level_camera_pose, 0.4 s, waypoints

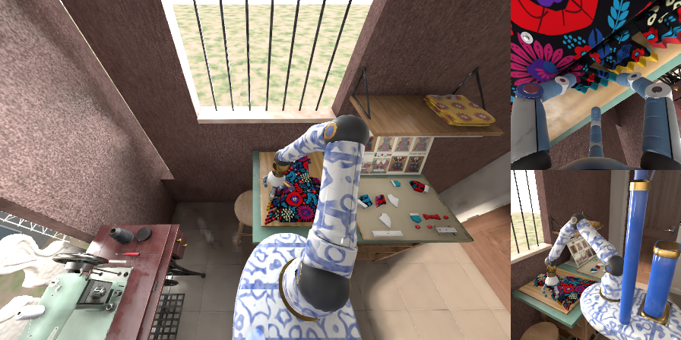R 91 779 480, -11 99 -3, -95 -11 -30, 69, tips 0 -41 146, 37 22 146, -37 21 146. Base. Head 0 52. Camera 830, 0 78 62, 100 0 0
R523695370489599497405489470069t500500500i500500500m500500500 B500500500 E500500

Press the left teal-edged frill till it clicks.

R522698370488599497405488470071t500498502m500499500 E501500
